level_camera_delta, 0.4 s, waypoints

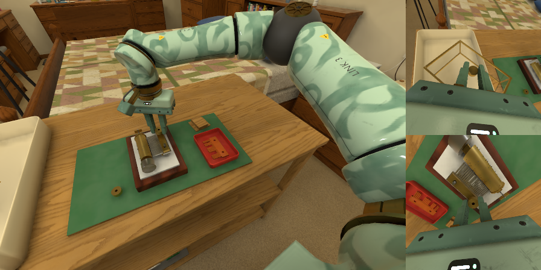R -131 333 357, 0 100 0, -100 0 8, 22. L -522 232 156, -7 57 82, 100 0 8, 21. Base. Head -31 45. Camera 1225, 0 71 71, 100 0 0

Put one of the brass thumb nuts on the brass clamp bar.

R500502500500603500491 L500499500500500500479 B500500500
